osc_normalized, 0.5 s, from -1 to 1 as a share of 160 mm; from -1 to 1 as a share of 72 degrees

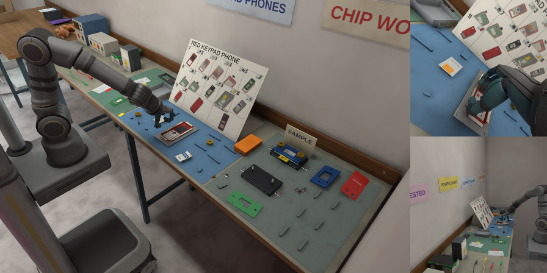R 393 -177 40, -2 8 -100, 100 -2 -2, 21, tips 13 16 95, 14 63 95, 5 37 61. Base. Camera -122 -919 704, 55 55 -63, 71 -70 1

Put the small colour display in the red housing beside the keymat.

[0.143, 0.291, -0.055, 0.019, -0.016, -0.009, 0.23, -0.004, 0.008, -0.004, 0.005, -0.003, -0.002, 0.001, 0.000, 0.000, 0.000, 0.000, 0.000]
